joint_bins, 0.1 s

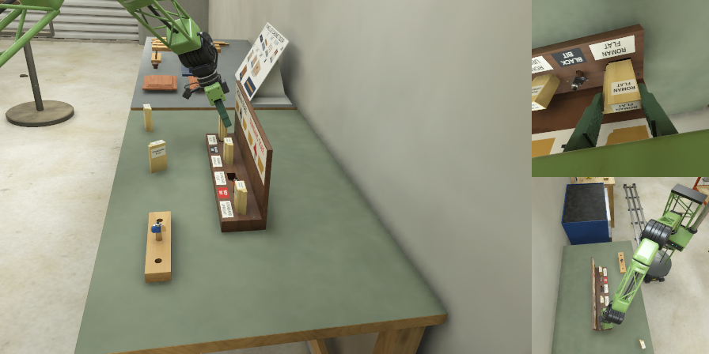R joints -7 56 72 -27 41 67, 1109 53 94, 27 -27 -92, 66 75 -2, 52. Torso joints 688. Camera 136 -706 601, 74 45 -49, 55 -83 7

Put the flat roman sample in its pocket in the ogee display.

128 128 128 128 128 128 100 128
